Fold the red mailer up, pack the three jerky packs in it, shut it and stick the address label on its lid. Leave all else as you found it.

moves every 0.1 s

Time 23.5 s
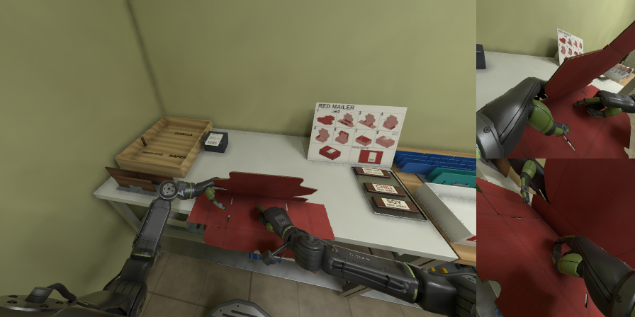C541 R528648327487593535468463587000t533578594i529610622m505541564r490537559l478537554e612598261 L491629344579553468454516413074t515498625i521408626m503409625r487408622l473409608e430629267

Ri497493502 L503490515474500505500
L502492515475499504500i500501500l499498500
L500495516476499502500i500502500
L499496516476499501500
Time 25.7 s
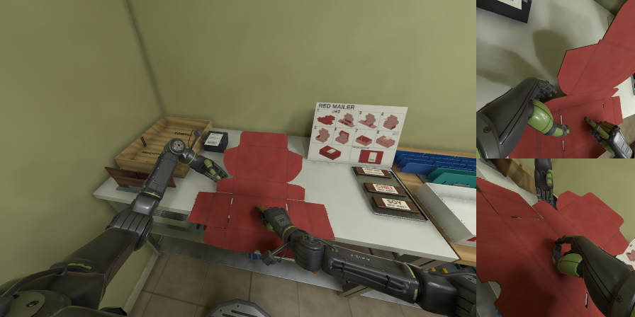C541 R528648327487593535468463587000t533578594i528611621m505541564r490537559l478537554e612598260 L483626366575541447484434426076t515499625i521408625m504408625r487408622l472408608e428608300

Ri498492503 L500499498500499499500
L497498489499496495500
L493496478497493491500
L493494473497492489500
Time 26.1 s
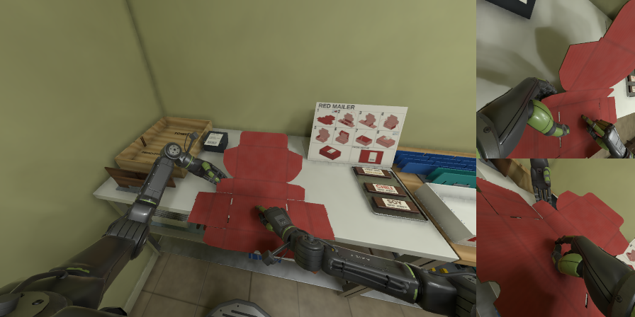C541 R527648327486593535468463587000t533578594i529611621m505541564r490537559l478537554e612598260 L481625362580534451484434427076t515499625i521407625m504408625r487408622l472408608e425612294

L496493472498493489500
L502491473502495489500
L509489474507497489500
Ri499492503 L514492479511498493500i500502501
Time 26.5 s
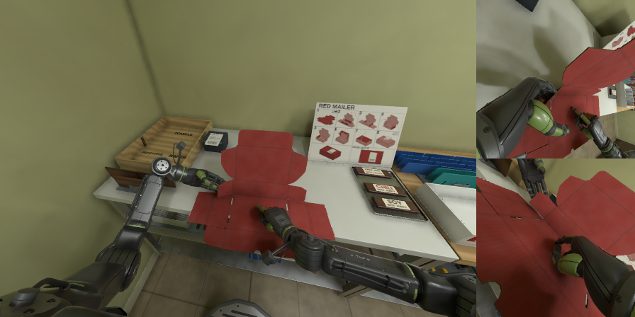C541 R528648327487593535468463587000t533578594i528611621m505541564r490537559l478537554e612598260 L483621351589522459480440423077t515499625i521406625m504407625r487408622l472408608e423622279

L515496485514498497500i500503501
L515498489515498499500i500504501
Ri498492502 L515498491514498500500
L517498494511498503500i501503500
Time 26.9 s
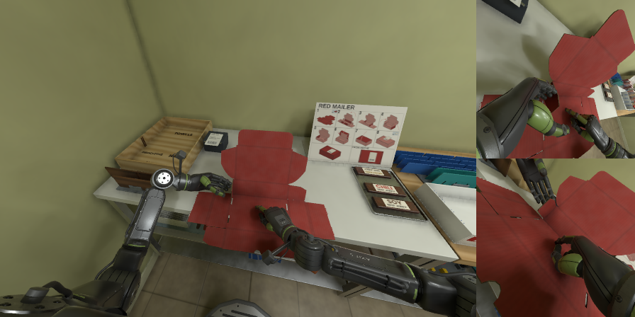C541 R528648327487593535468463587000t533578594i529610621m505541564r490537559l478537554e612598260 L489620346590529468482458411075t515499625i521408626m504408625r487408622l472408608e426627270

Ri498491502 L519499497508498507500
L520500498506499509500
L521501499505499510500e511501506
Ri498490503 L519501501503498510500
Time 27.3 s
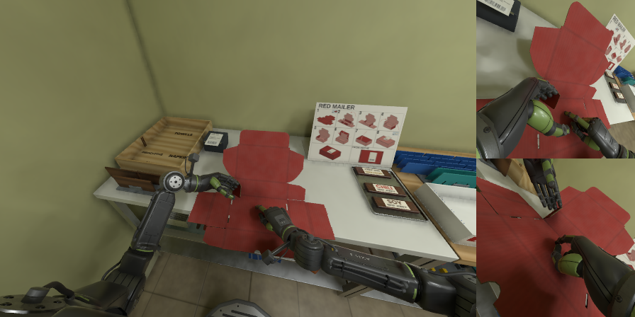C541 R528648327487593534468463587000t533578594i529610621m505541564r490537559l478537554e612598260 L497621345586543474488466407074t515499625i521411626m504408625r487408622l472408608e429627270

L517502503501497509500i500499499
L517504505500497509500i499498499
Ri498489504 L517506506499497509500
L517509511497496508500
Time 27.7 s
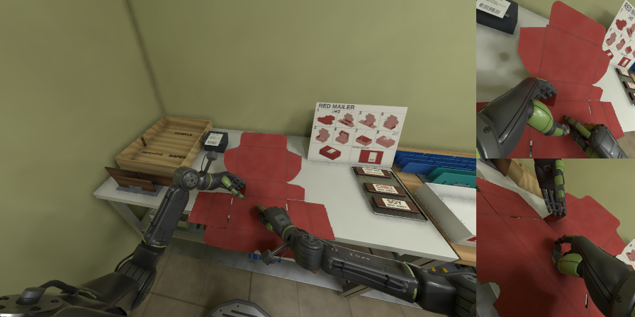C541 R528648327487593534468463587000t533578594i529610621m505541564r490537559l478537554e612598260 L504624348581555477497465406075t515499625i521409625m504408625r487408622l472408608e434627275

L515511513497496507500i500499500
Ri498490504 L503503502502499502500
L488494487508502495500
L479490481511503492500
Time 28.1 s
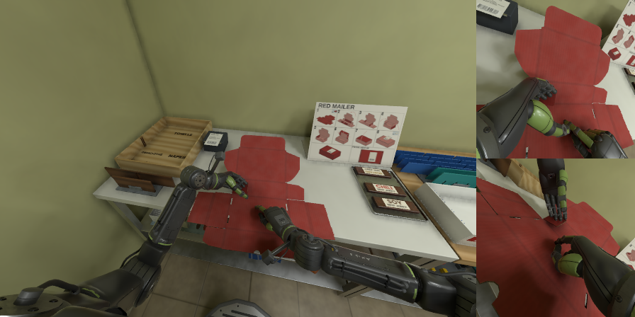C541 R527648327486593535468463587000t533578594i529610622m505541564r490537559l478537554e612598260 L505626349580557480500468405075t515499625i521408625m504408625r487408622l472408608e434627274

Ri497491503 L476491483512504492500
L472496490511507493500
L468501496510510494500
L463503499509511495500
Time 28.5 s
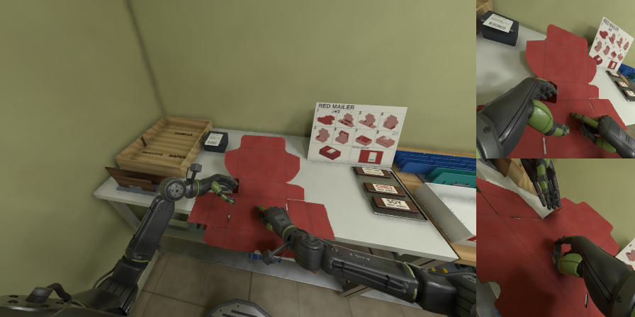C541 R528648328487593535468463587000t533578594i529610622m505541564r490537559l478537554e612598261 L494623344583552481488485402075t515499625i521408625m504408625r487408622l472408608e423627265

L462503500509512496500t500495500i500508501m500506501r500505500l500506501
Ri498492502 L472500497513516498500t500489500i500514501m500512501r500511500l500513501
L483499494516519501500t500489500i500513500m500512500r500511500
L489499491518519503500t500490500i500511500m500512500r500512500l500507499
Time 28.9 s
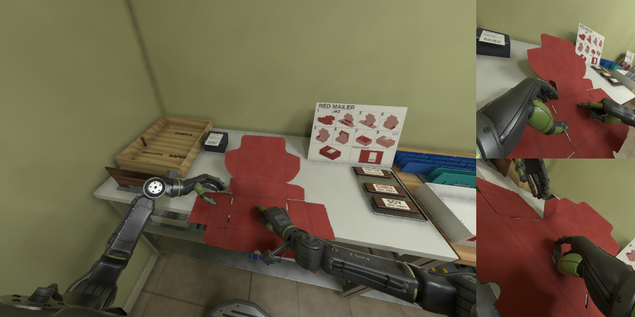C541 R528648327487593535468463587000t533578594i528610621m505541564r490537559l478537554e612598260 L481624342579554472465503406055t515490625i521421626m504419626r487418622l473421610e414624264

L491499489519518503500t500490500i500507500m500512500r500512500l500508499e495497503
Ri498491503 L491499487519517503500t500491500i500505500m500506500r500505500l500504500e496498501
L490500486518517503500t500499500i500502500r500505500l500504500e495497500
L490500486518516503500t500491498i500509499m500504499l500502500
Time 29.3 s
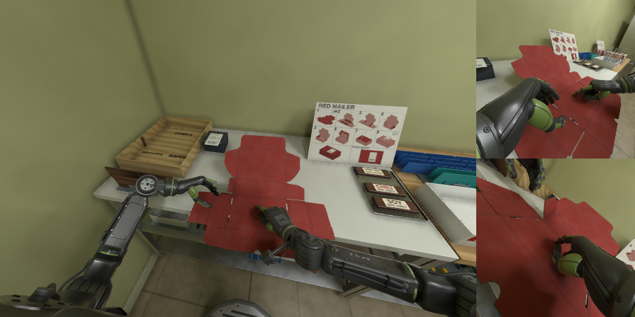C541 R528648327487593535468463587000t533578594i529610621m505541564r490537559l478537554e612598260 L476625337569566470442526423037t515480625i521428626m504428626r487427622l472426609e411622264

L490500485519514502500t500496500i500503500m500503500
L490500484519512501500t501487498i500506499m500504499
Ri499491503 L491501483519511501500t500500501i500498500m500499500
L491506479520507499500m500499500
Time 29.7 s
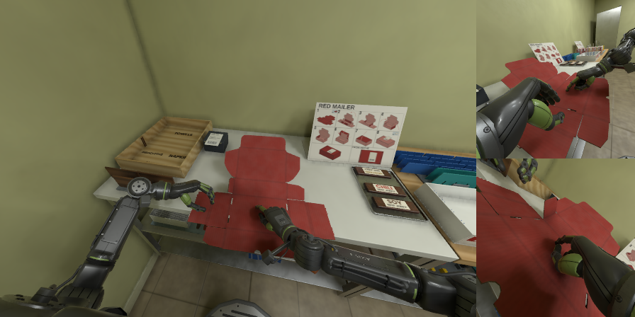C541 R528648327487593535468463587000t533578594i529610621m505541564r490537559l478537554e612598260 L472625332563574477429541442024t516472624i521434625m504432625r487430622l472428609e409622260

L490511474520504496500
L490516470520503495500
L491518469521502494500
L491519468521502493500
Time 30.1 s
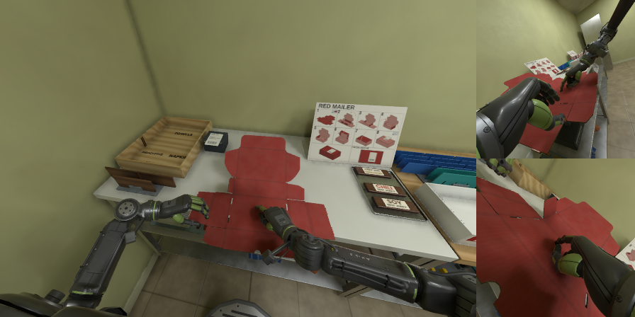C541 R528648328487593535469463587000t533578594i529610621m505541564r490537559l478537554e612598260 L468631321566575496429560463029t515475625i521431625m504431625r487430622l472428609e411625241

Ri498490503 L492519470520502493500
L495512482512501496500
L499504494
hold
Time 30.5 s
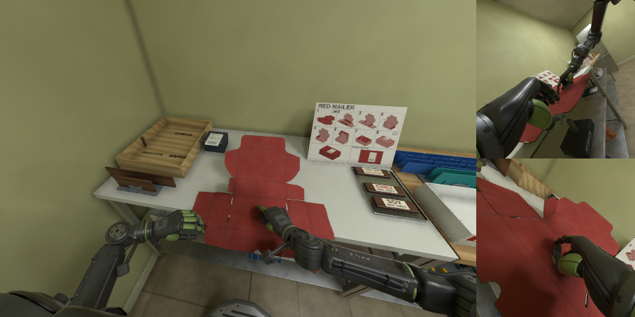C541 R528648328487593535469463587000t533578594i529610621m505541564r490537559l478537554e612598261 L465637312572569512434572479029t515475625i521431625m504431625r487430622l472428609e416626230

hold
hold
L500500500500500500500
L505507500503500499500
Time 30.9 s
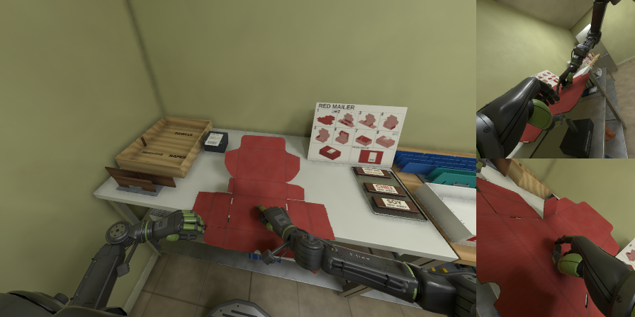C541 R528648328487593535469463587000t533578594i529610621m505541564r490537559l478537554e612598261 L465637311572569512434572479029t515475625i521431625m504431625r487430622l472428609e416626230

L512519500507500496500
Ri498490504 L522521499508500495500
L532512498
L529499499
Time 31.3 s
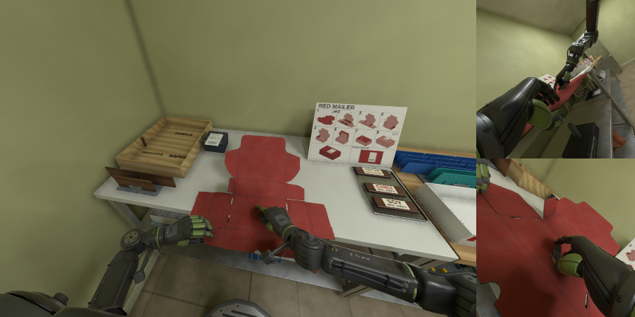C541 R528648328487593535469463587000t533578594i529610621m505541564r490537559l478537554e612598261 L472644311575564518438577486029t515475625i521431625m504431625r487430622l472428609e424629229

Ri498491503 L515488500
L504483501
Ri498491503 L500482501
L502481501t500500499
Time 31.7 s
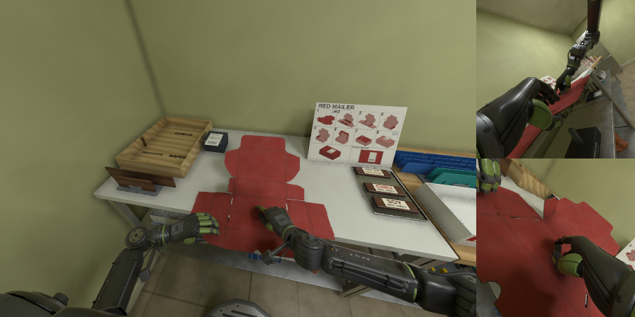C541 R528648328487593535469463587000t533578594i529610622m505541564r490537559l478537554e612598261 L478638311575564517438577486030t515476625i521431625m504431625r487430622l472428609e424629229

L506480500
Ri499492502 L510480499
L511481499
L513484499t500497500
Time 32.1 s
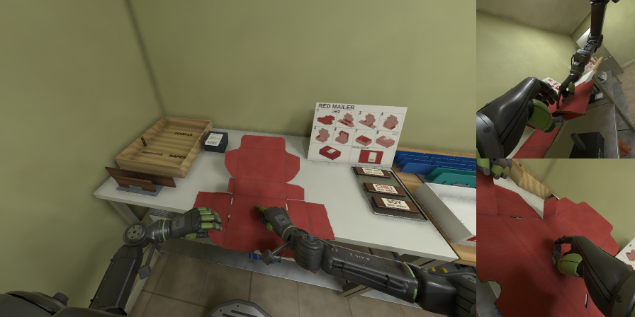C541 R528648328487593535469463587000t533578594i529610621m505541564r490537559l478537554e612598261 L482630311575564518437577486032t515478624i521431625m504431625r487430622l472428609e424629229

Ri498491503 L517487498t500496500
L519490498
Ri498490503 L520492498t500496499
L521495497e501500500
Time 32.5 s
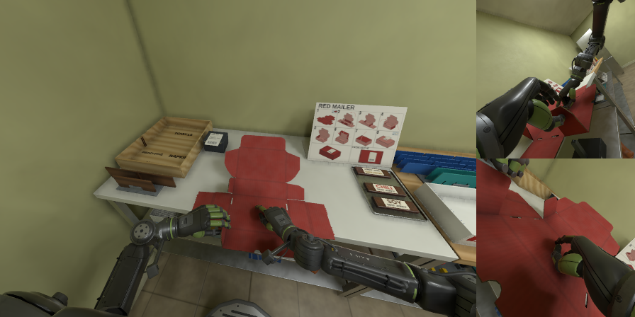C541 R528648328487593535469463587000t533578594i529611621m505541564r490537559l478537554e612598261 L489626310575564517437577486030t515476624i521431625m504431625r487430622l472428609e427630230

L521500497e499499499
L520505497t501498500e504501498
L520507498e505502499
L519509498e499500500
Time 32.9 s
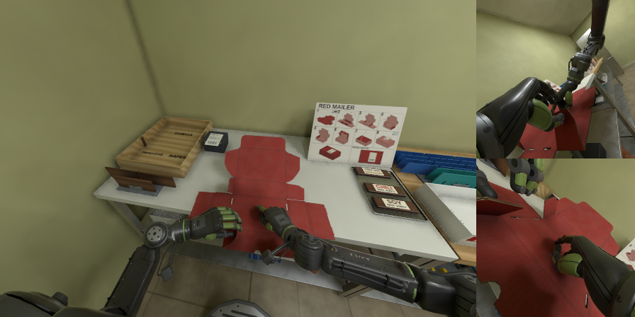C541 R528648328487593535469463587000t533578594i529610621m505541564r490537559l478537554e612598261 L498627309575564517438577486028t515474624i521431625m504431625r487430622l472428609e427630230

L515513498t501500500e497499500
L512517499e502501498
L510519499
L504509499t500502501
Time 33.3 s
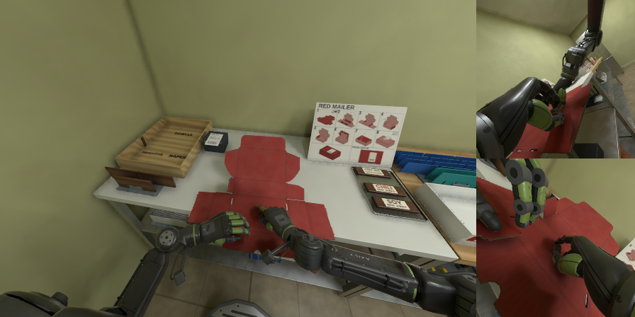C541 R528648328487593535469463587000t533578594i529610621m505541564r490537559l478537554e612598261 L504634309575564517438577486028t515473624i521431625m504431625r487430622l472428609e428630230

Ri498490504 L495491500
L487479502t500502501
L483477502t500502500
L480481503
